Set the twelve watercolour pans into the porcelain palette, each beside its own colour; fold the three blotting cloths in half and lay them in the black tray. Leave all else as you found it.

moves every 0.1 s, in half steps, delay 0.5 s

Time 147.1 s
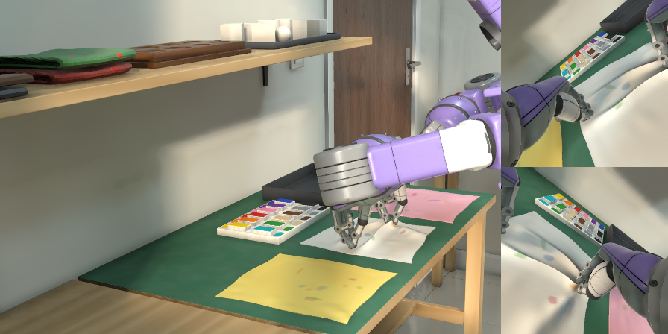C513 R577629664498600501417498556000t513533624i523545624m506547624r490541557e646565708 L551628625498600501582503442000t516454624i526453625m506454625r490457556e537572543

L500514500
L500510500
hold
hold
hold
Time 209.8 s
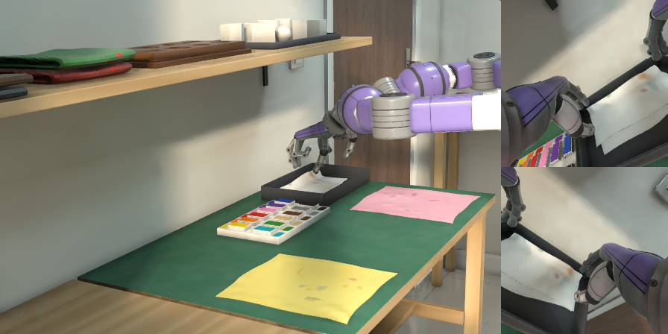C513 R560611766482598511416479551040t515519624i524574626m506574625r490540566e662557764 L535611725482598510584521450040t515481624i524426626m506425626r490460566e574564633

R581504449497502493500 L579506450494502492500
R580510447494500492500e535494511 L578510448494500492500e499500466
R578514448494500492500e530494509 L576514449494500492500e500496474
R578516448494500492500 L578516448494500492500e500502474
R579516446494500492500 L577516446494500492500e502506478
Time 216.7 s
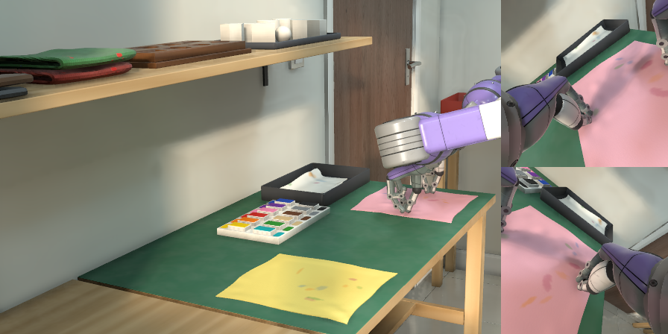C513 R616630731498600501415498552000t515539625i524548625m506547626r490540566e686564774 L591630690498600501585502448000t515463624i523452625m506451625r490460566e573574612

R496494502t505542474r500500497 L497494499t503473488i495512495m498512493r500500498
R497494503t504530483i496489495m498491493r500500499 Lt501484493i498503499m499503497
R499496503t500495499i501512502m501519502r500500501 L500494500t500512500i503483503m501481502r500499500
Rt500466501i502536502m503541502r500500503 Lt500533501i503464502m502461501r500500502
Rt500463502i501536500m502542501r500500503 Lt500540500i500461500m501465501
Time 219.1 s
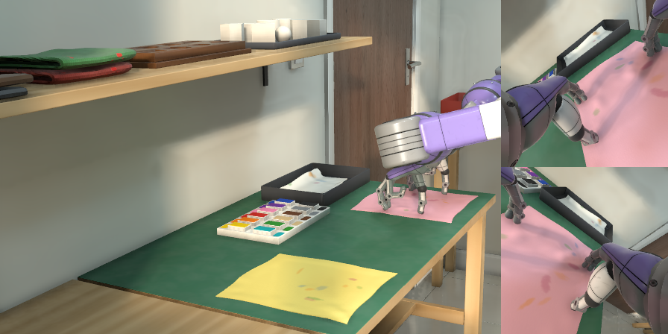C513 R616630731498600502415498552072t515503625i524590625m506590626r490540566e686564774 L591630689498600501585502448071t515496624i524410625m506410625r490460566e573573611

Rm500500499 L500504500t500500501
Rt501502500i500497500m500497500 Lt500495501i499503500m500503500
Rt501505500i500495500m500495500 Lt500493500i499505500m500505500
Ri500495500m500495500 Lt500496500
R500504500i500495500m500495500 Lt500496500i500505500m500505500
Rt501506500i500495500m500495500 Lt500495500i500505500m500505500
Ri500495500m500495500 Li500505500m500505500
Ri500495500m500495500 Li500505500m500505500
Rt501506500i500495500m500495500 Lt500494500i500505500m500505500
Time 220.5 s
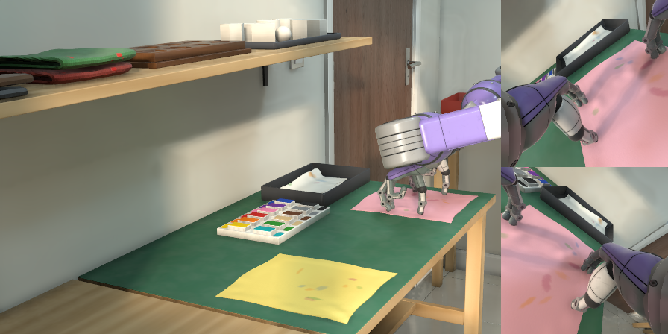C513 R616630731499600501415498552060t514505624i524580625m506581625r490540566e686564773 L591630689499600501585502448061t515495624i523421625m506418625r490460566e574574611

Ri500495500 Li500505500m500506500
Ri500495500m500494499 Li500505500
Ri500495500m500494499 Li500505500m500503500
Ri500495500m500494499 Li500505500m500500499
Ri500495500m500495500 Li500505500
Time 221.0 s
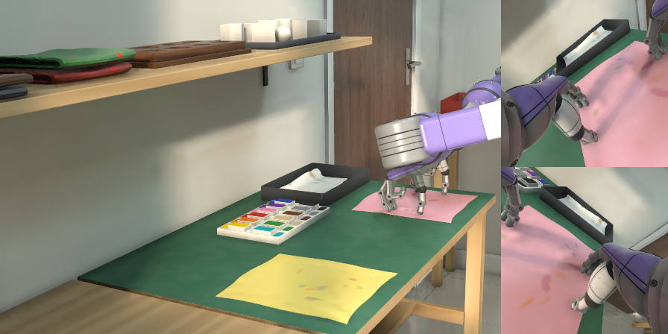C513 R616630731498600502415498552055t515504624i524572625m506577626r490540566e686564774 L591630690498600501585502448055t515495624i523428625m506422626r490460566e573574611

Ri500495500m500495500 Li500505500
Ri500494499m500495500 Li500506500
Ri500493499m500495500 Li500507499
Ri500493499m500495500 Li500506499
Ri500495500m500495500 Lt501480499i499510496m500508498r500500499
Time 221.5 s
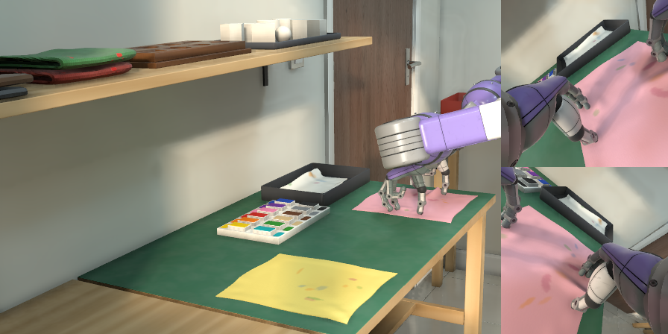C513 R616630731498600501415498552048t515505624i524565626m506570625r490540566e686564774 L591630690498600502585502448051t515495624i523436626m506423625r490460566e574574611

Ri500496500m500495500 Lt502463494i497516493m500516496r500500497
Ri500495500m500495500 Lt504450486i496520490m499522493
Ri500494500m500495500 Lt505456485i496518493m499519494r500500497
Ri499494500m500495500 L498502501t499511503i502489505m500494504r500500502
Ri499499499m500495500 Li502488504m501493506
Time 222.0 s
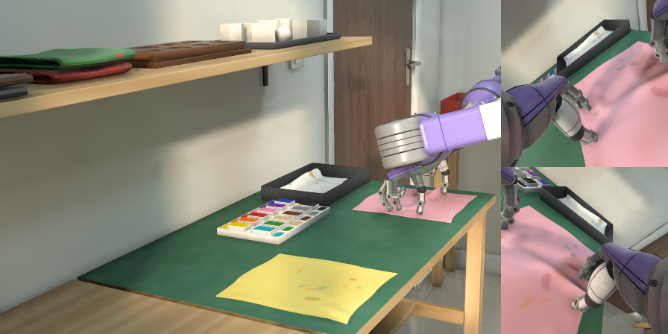C513 R616630731498600501415498552040t515506624i524558625m506563625r490540566e686564774 L591630690498600502585502448047t515494624i524441626m506423625r490460566e574574611

Rm500495500 Li501490503m501495506
Rm500494500 Lm501501502
Rm500494499 Lm500503501
Rt501523498i499492497m499492495r500500499 Lm500504500
Rt502540493i497484494m498485491r500500497 Lm500505500
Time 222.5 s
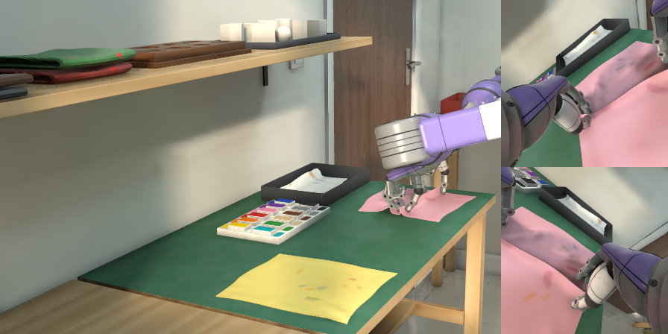C513 R616630732498600502415497553034t515506624i524554627m506556626r490540566e686564774 L591631690498600501585502448006t515466621i523450623m506440622r490460564e574574611

Rt505552484i495478490m498482487 Lm500505500
Rt505542484i494482492m498484491r500500497 Lm500505500
Rt500501501i501506503m501505504r500500502 Lt501486498i499507498m499507497r500500499
Rt501518496i499498499m500498500r500500501 Lt503469490i497515494m499514492r500500497
Rt504536486i496489494m499489494r500501499 Lt505456480i496522490m498520488
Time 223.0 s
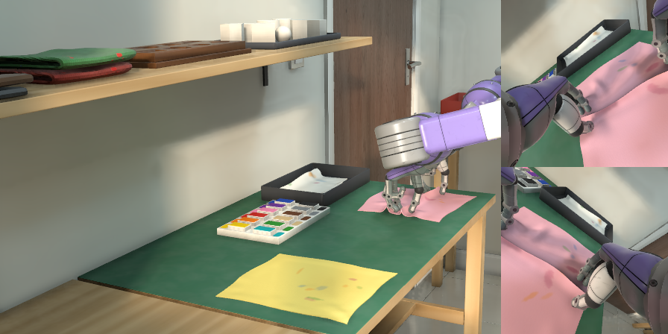C513 R616630731499600501415498552023t515511624i523550624m506547623r490540565e686564774 L590630690498600502585503448019t515475624i524443625m506440625r490460566e573574611

Rt505541480i495483491m498483490r500500497 Lt505465482i496517491r500500497
Ri494482491m497482489r500500497 Li497517492m499514493r500500497
Rt505542479r500500497 Lt505468483i497518492m498514493
Ri493483490 Lt505468483i495518492m498515492r500500497
R500504500500500500500t506544477r500501497 Lt505467482i495519491m499516491r500499497
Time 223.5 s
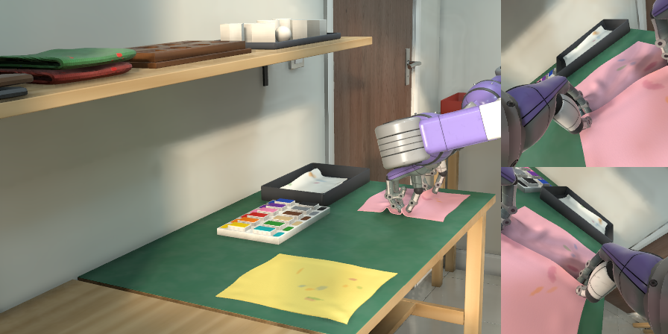C513 R616631731499600501415498552000t516530623i522546623m506545623r490540564e686564774 L591631689498600501585502448000t516463621i522449623m506450622r490460564e574574611

R500500500r500501497 L500500500t505465481i494520491m498517491
Ri493483490 Li494521490m498517490r500499498
Rr500501498 Lt505464480m498517490r500499498
Lt506462479i492521489m498518489
Rr500501499 Lr500499499
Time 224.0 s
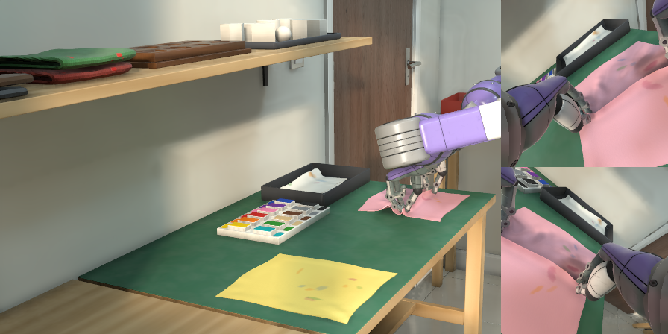C513 R616630731498600501415498552000t516530624i523544623m506544624r490541559e686564773 L591631690498600501585502448000t516462622i523451624m506451622r490460560e574574611

Rt505544477 Lm498518489r500499499
Lt506461478m498519488
hold
hold
hold
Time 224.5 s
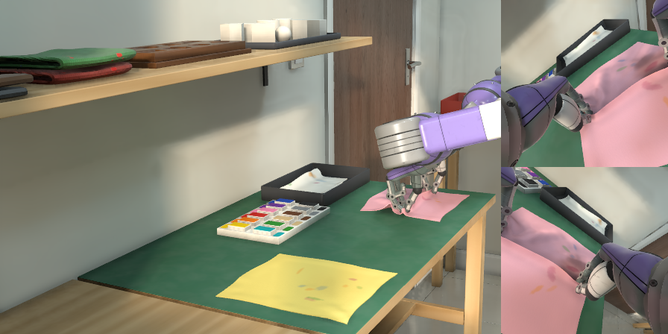C513 R616630731498600501415498552000t516531624i523544624m506544624r490542556e686564774 L591631690498600502585502448000t515462623i524452625m506453623r490458556e573574611

hold
hold
Lm497520487
hold
hold
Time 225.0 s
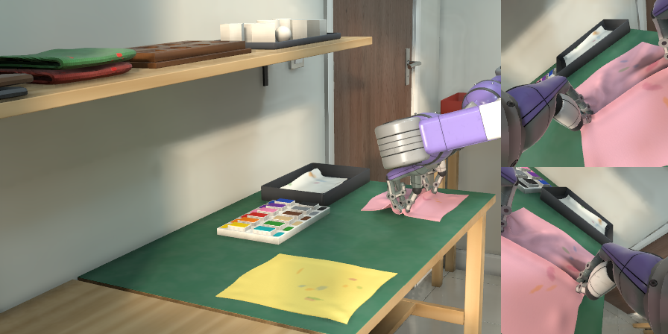C513 R616630731498600501415498552000t517532624i523544624m506543623r490543556e686564774 L591631690498600501585502448000t515462623i524453625m506453624r490457556e574574611

Lt506460477
hold
hold
hold
hold
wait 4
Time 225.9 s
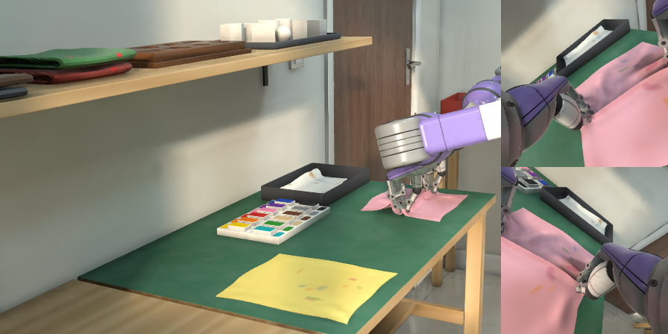C513 R616630731498600501415498552000t517532624i523544624m506543623r490543556e686564774 L591631689498600501585502448000t516462623i524453625m506453624r490457556e574574611

hold
R500486500 L500488500
R500470500 L500472500
R498452501 L498452501501500502500
R498440501 L498440501
R497436503 L496434502e494458502
R493434505501500502500 L493432505
R492436506 L493434505
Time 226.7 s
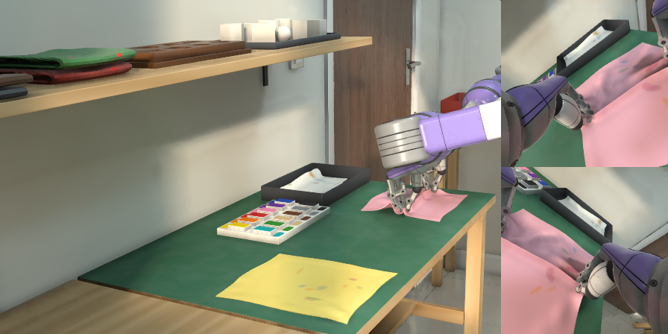C513 R616628731498600501415498552000t517532624i523544624m506543623r490543556e686564774 L591629689499600501585502448000t516462623i525453625m506453624r490457556e573574611

R492434506 L492434508501500502500
R490436506501500502500e504462498 L490436506
R486436508503500503500e505460496 L487436510502500504500
R483438511504500505500 L483438511502500506500
R481442512504500505500 L481442512502500506500
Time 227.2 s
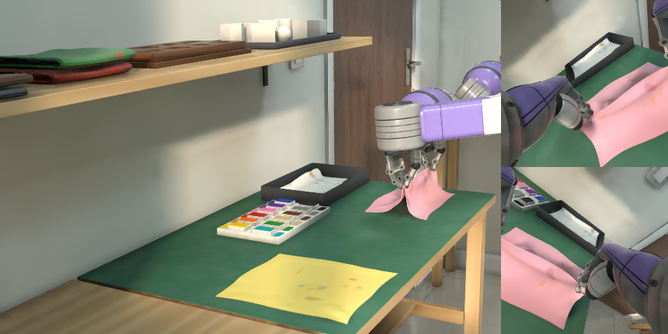C513 R615613732497600502415497552000t517532624i523544624m506543623r490543556e688556774 L590613690498600502585503448000t516462623i525453625m506453624r490457556e572565611

R483452511 L483452511502502506500e503468501
R488468507502500504500 L489468509e501476497
R495484504 L495484504501500502500e499488498
L498494501
hold
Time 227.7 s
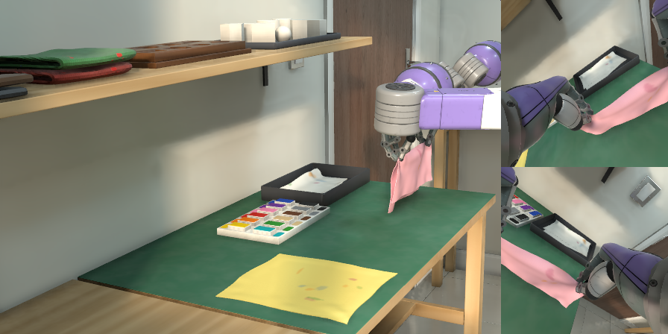C513 R611596734494600504415493552000t517532624i523544624m506543623r490543556e689547773 L586597692495600503585506448000t516462623i524453625m506453624r490457556e572557612

hold
hold
L500502500
hold
hold
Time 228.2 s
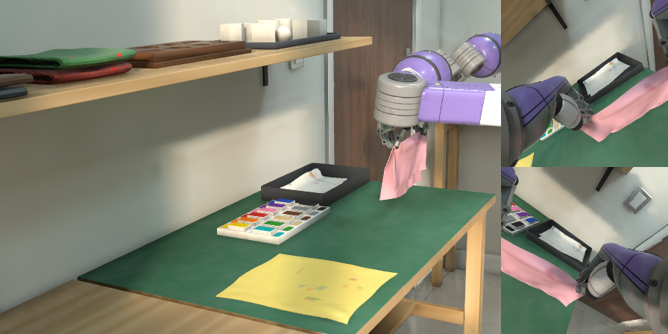C513 R609591736493600505415491552000t517532624i523544624m506543623r490543556e689545773 L584591694493600504585508448000t516462623i524453625m506453624r490457556e572552613

hold
hold
hold
hold
hold
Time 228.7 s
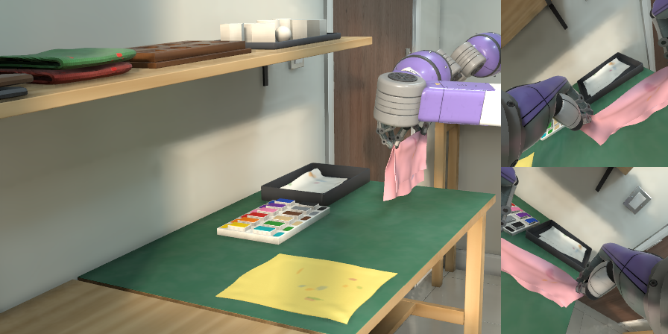C513 R609591735493600505415491552000t517532624i523544624m506543623r490543556e689544773 L584591694493600504585509448000t516462623i524453625m506453624r490457556e572552613

hold
hold
hold
hold
hold
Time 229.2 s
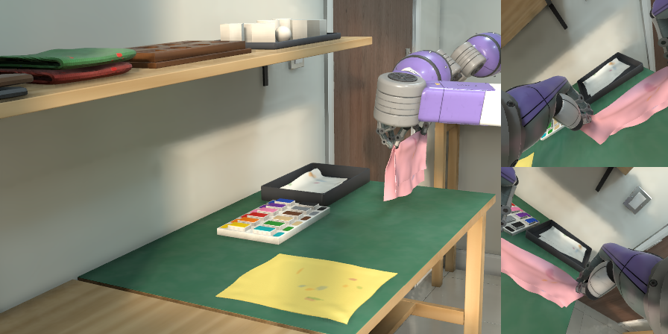C513 R609591735493600505415491552000t517532624i523544624m506543623r490543556e689544773 L584591694493600504585509448000t516462623i524453625m506453624r490457556e572552613

hold
hold
hold
hold
hold
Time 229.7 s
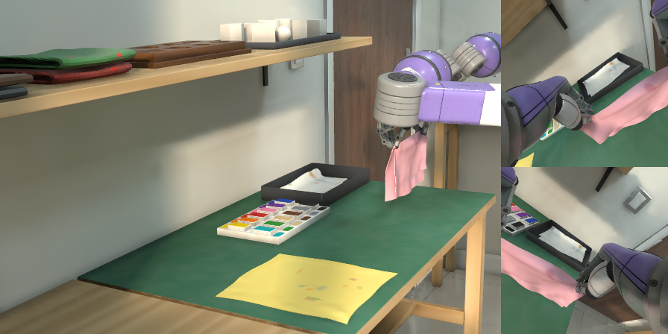C513 R609591735493600505415491552000t517532624i523544624m506543623r490543556e689544773 L584591694493600504585509448000t516462623i524453625m506453624r490457556e572552613

hold
hold
hold
hold
hold
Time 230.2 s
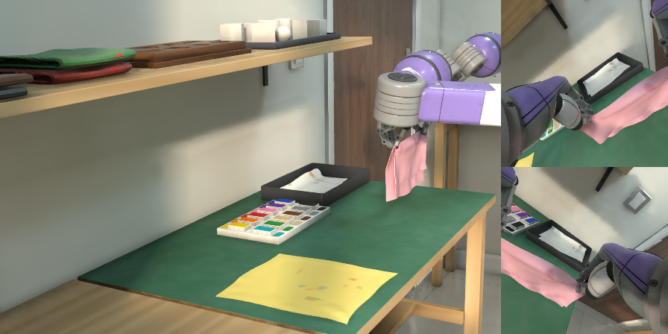C513 R609591735493600505415491552000t517532624i523544624m506543623r490543556e689544773 L584591694493600504585509448000t516462623i524453625m506453624r490457556e572552613

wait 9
R486498508502500506500 L486498508504500505500
R472494516506500508500 L472494516506500510500
R457492527510500513500 L457492527509500516500
R448492532512500519500 L448492532511500517500
R445492534511500521500 L443492534512500519500
R441490535513500521500 L441490535513502521500
R442490533513500521500 L443490534513502521500e500506504
R443492534513500521500e483508496 L443490534513500521500e499504503
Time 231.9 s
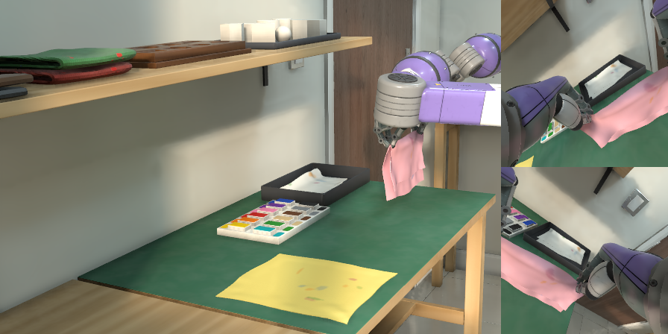C513 R607590737490599506415488552000t517532624i523544624m506543623r490543556e689545773 L581590695489599506585512448000t516462623i524453625m506454624r490457556e572552612

R444494536510500518500 L441492535511500517500e500506511
R441494535508500514500 L442494537508500514500e499504509
R439502536506500508500 L440502538506500508500
R441498535503500507500t505543477 L441500535505500507500
R454502530 L451504529
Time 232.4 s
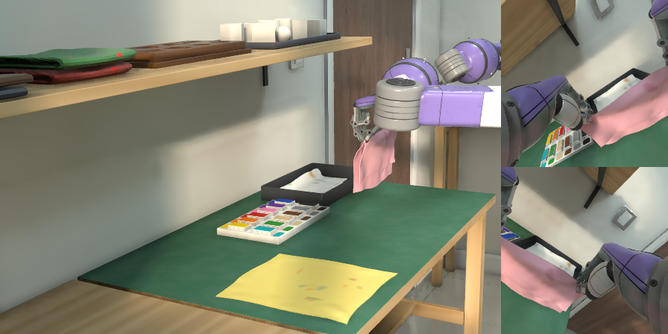C513 R592587746473595517419468549000t517532624i523544624m506543623r490543556e685548773 L566588705473595516581531450000t516462623i524453625m506454624r490457556e572555613

R467500520502500504500 L467500520
R485500511 L485500511
hold
L500500500501500502500
hold
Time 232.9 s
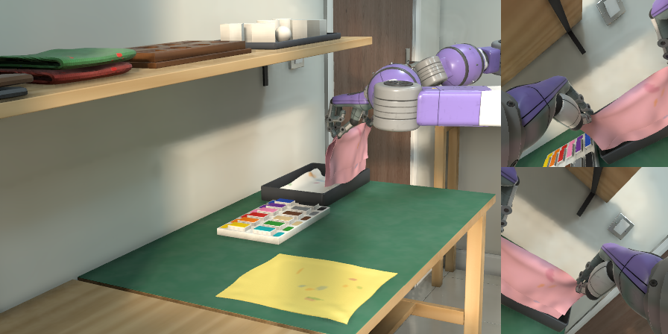C513 R576586756464591523423457547000t517532624i523544624m506543623r490543556e679549771 L551587714464591522577542453000t516462623i524453625m506454624r490457556e572556617

hold
hold
hold
hold
hold
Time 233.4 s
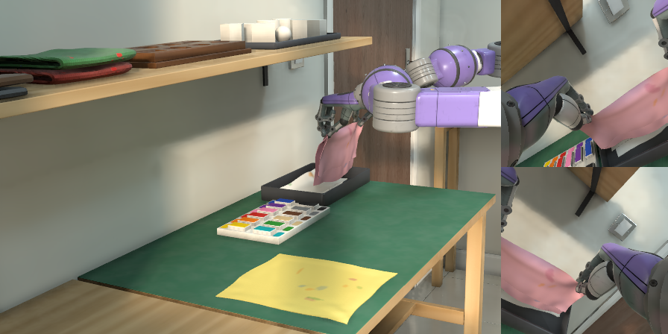C513 R572586758463590523423456547000t517532624i523544624m506543623r490543556e677550770 L546587717463590523577544453000t516462623i524453625m506454624r490457556e572557619

hold
hold
hold
hold
hold
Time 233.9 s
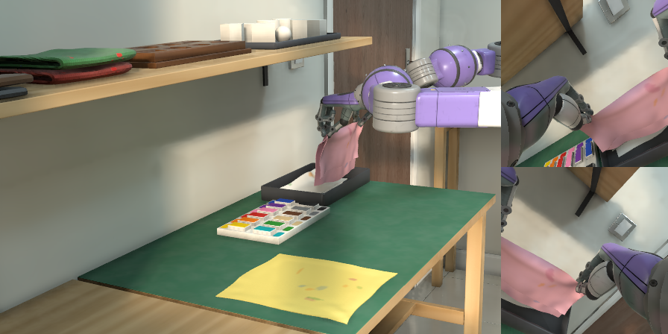C513 R572587758463590523423456547000t517532624i523544624m506543623r490543556e677550771 L546587717463590523577544453000t516462623i524453625m506454624r490457556e572557619

hold
hold
hold
hold
hold
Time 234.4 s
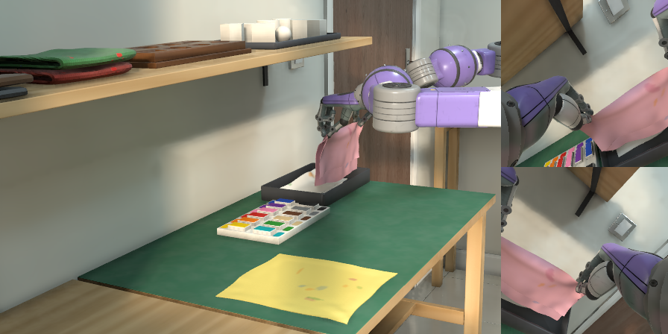C513 R572587758463590523423456547000t517532624i523544624m506543623r490543556e677550771 L546587717463590523577544453000t516462623i524453625m506454624r490457556e572557619

hold
hold
hold
hold
hold
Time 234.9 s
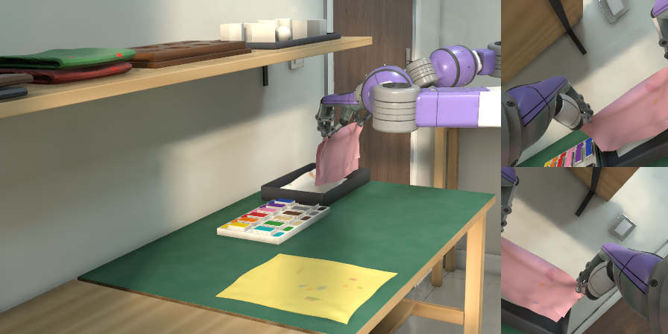C513 R572587758463590523423456547000t517532624i523544624m506543623r490543556e677550771 L546587717463590523577544453000t516462623i524453625m506454624r490457556e572557619

hold
hold
hold
hold
hold
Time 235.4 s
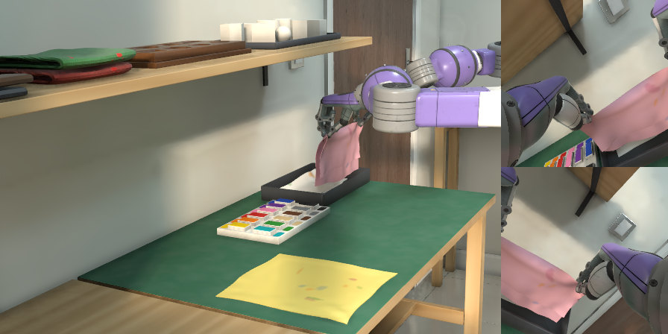C513 R572587758463590523423456547000t517532624i523544624m506543623r490543556e677550771 L546587717463590523577544453000t516462623i524453625m506454624r490457556e572557619

hold
hold
hold
hold
hold
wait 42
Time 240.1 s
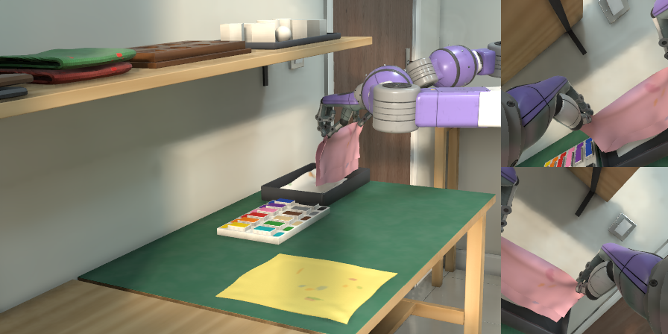C513 R572587758463590523423456547000t517532624i523544624m506543623r490543556e677550771 L546587717463590523577544453000t516462623i524453625m506454624r490457556e572557619

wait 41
R500510500 L501510502
R501522502499500498500 L501522502499500498500
R501536502498500496500 L501536502498500496500e500510504
R500542504496500495500 L500544504498500496500
R500546504496500495500 L500548504496500495500
R496548506496500495500 L497548503496502495500
R492548506498500494500 L492546506498500494500
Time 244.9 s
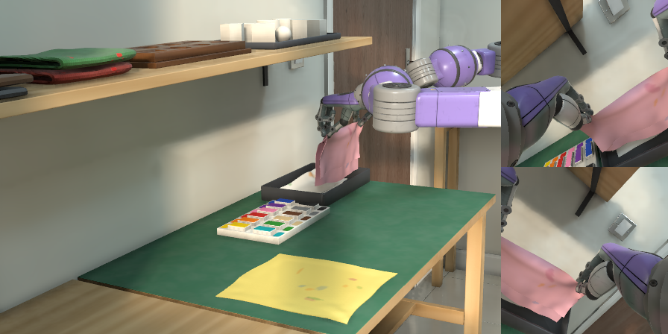C513 R572587758462590523424456547000t517532624i523544624m506543623r490543556e677550771 L546587717463590523577544453000t516462623i524453625m506454624r490457556e572557619

R486544508498500494500 L486542508498500494500
R479538513498500496500 L479538513498500494500
R474536515497500497500 L475536517496500495500e502508521
R469532519496500495500 L469534519496500495500e502502521
R469530519496500495500 L467530520498500496500
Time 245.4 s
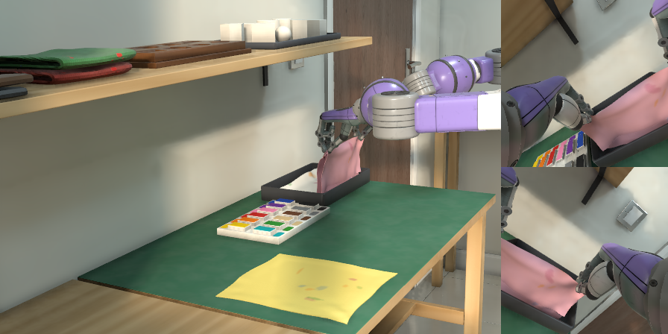C513 R572598759466592521422460548000t517532624i523544624m506543623r490543556e676555771 L546598718466592521578540452000t516462623i524453625m506454624r490457556e572562620

R469530519498500494500 L468530517498500496500
R469532519498500496500 L469530519498500494500
R467530520498500496500 L469530519498500494500
R469532519497500497500e469506483 L469532519496500495500
R469532519496500495500e468506481 L468532517497500497500
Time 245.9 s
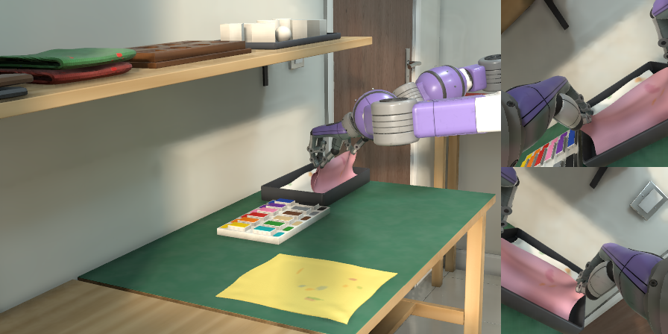C513 R566608763471594518420465549000t517532624i523544624m506543623r490543556e670559769 L541608722471594518580534451000t516462623i524453625m506454624r490457556e573565625

R469530519 L469530519498500496500
R469532519498500494500 L467532520498500496500
R469530519498500494500 L469530519498500496500
R474524515 L474524515498500496500
R482518510499500498500 L483516511
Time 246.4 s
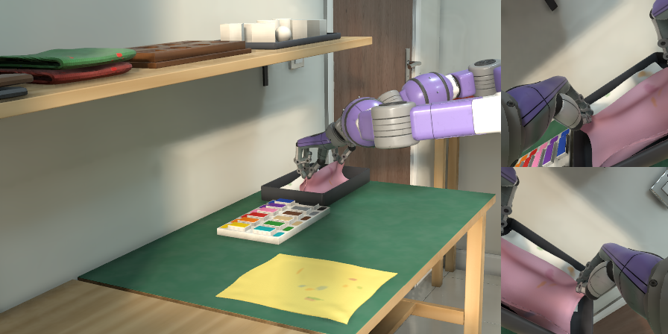C513 R558617768475596515419470550000t517532624i523544624m506543623r490543556e663562765 L533617726475596515581529450000t516462623i524453625m506454624r490457556e574568632

R492506506 L492508506
R497502503
L500502500498500501500
hold
L500500500
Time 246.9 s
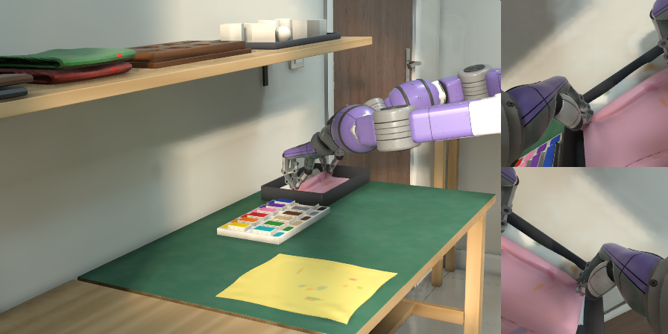C513 R551624772479597513417475551000t517532624i523544624m506543623r490543556e654565759 L525624731479597513583525449000t516462623i524453625m506454624r490457556e577572640

hold
hold
hold
hold
hold
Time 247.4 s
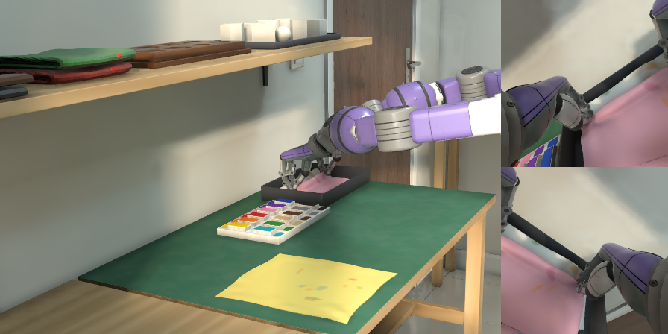C513 R549625773479597513417476551000t517532624i523544624m506543623r490543556e653566758 L524625732479597513583524449000t516462623i524453625m506454624r490457556e577572642

R506486498 L506488498
R510470494501500502500 L510472494501500502500
R516452491 L516452491e489470474
R521442489502500504500 L521442487503500503500
R522436486 L524438486
R524438486501500502500 L524440486501500502500
R526436485501500502500 L526438485501500502500
R530438483501500502500 L528440484501500502500e493466473
R529442481 L530442483
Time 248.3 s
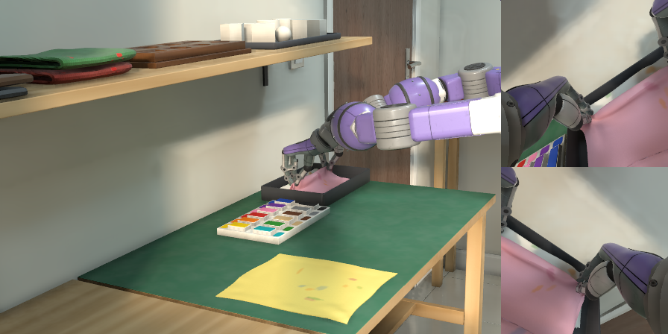C513 R551620772478597513418475551000t517532624i523544624m506543623r490543556e656563760 L526620731478597513582526449000t516462623i524453625m506454624r490457556e576569639

R529444481 L531444481501500502500
R533452480500500500500 L535454479
R539460475 L538464476
R547476472 L547480472497500499500
R551488470499500498500 L551492470497500497500e497490473
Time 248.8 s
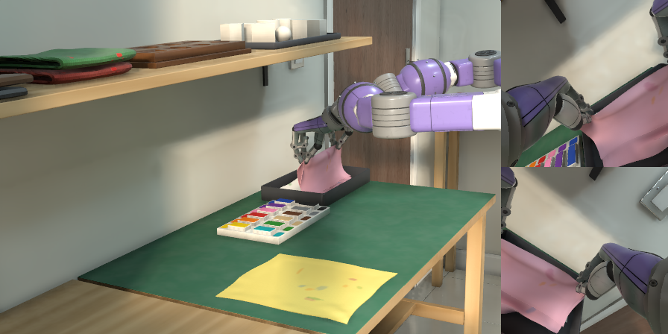C513 R558603768476596515418472550000t517532624i523544624m506543623r490543556e663555765 L533604727476596515582528450000t516462623i524453625m506454624r490457556e573562632

R541500474 L541500474e498490475
R529502481 L529502481
R515502489 L515502489
R505500496499500498500 L506502498
R500500500
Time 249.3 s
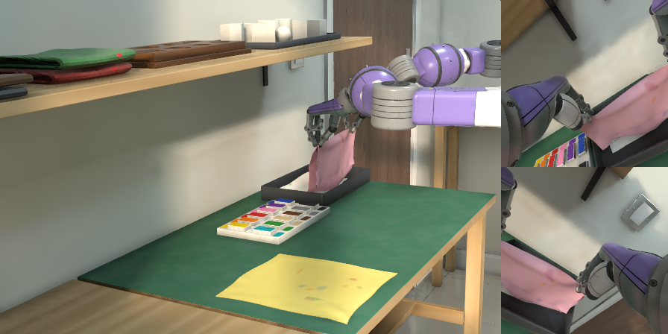C513 R569592761475596515418471550000t517532624i523544624m506543623r490543556e673549769 L544593720475596515581529450000t516462623i524453625m506454624r490457556e572556623

hold
hold
hold
hold
hold
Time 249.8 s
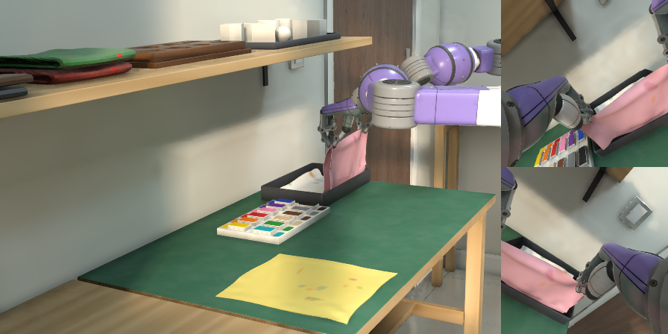C513 R574592758476596515418472550000t517532624i523544624m506543623r490543556e675548770 L549593716476596515582528450000t516462623i524453625m506454624r490457556e572556621

hold
hold
hold
hold
hold
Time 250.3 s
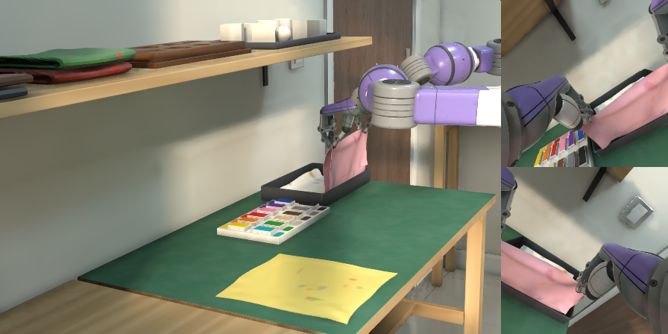C513 R574592758476596514418472550000t517532624i523544624m506543623r490543556e675548770 L549594717476596514582528450000t516462623i524453625m506454624r490457556e572556621

hold
hold
hold
hold
hold
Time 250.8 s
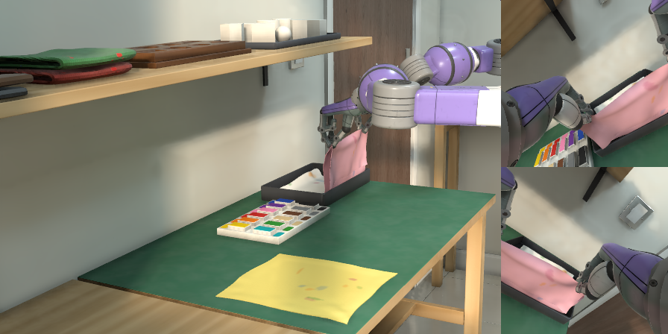C513 R574592758476596514418472550000t517532624i523544624m506543623r490543556e675548770 L549593717476596514582528450000t516462623i524453625m506454624r490457556e572556621

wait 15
R498506501 L494504502
R494512502 L490506506
R490518506 L487510510
R487518510 L484514509
R485520511 L486520508
R486522508 L490524506
R490524506e492504497 L493526505
R494528502 L496526502
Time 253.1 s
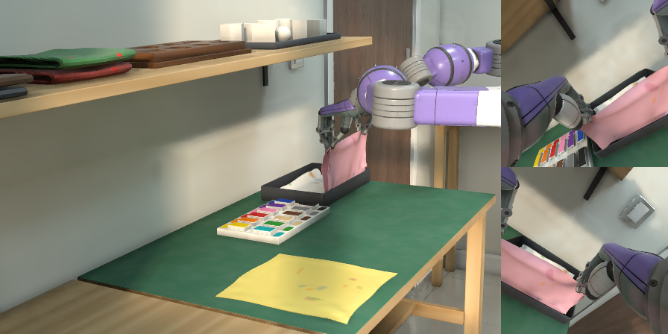C513 R574593758476596514418472550000t517532624i523544624m506543623r490543556e675549770 L548594717476596514582528450000t516462623i524453625m506454624r490457556e572556622

R496526502 L496524502
R498530501 L496528502
R492522506 L490520506
R484522509 L485522511
R476526514 L476526514499500498500
